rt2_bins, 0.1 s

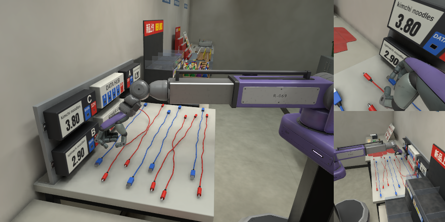R 825 -67 919, -1 30 -95, 100 -5 -3, 8, tips 18 29 104, 18 67 105, 6 36 87, -8 32 79, -18 32 70. Base. Camera 779 632 1354, -19 -90 -39, -98 20 2

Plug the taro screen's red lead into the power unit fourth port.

0 132 138 120 136 127 121 235 128 128 128 128 128 128 128 128 128 128 128 128 128 128 128 128 128 128
